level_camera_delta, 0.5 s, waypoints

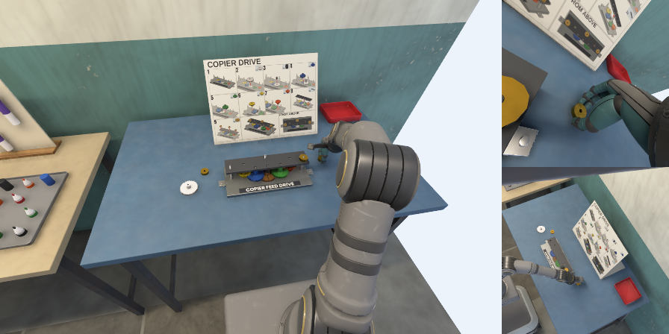R 258 561 578, 0 100 0, 20 0 98, 25, tips 12 21 104, 20 59 106, 5 58 105. Base. Head -9 47. Camera 574, 0 73 69, 100 0 0

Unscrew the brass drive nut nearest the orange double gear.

R469418479500500500511t501494500i500504500m500505500 B500500500
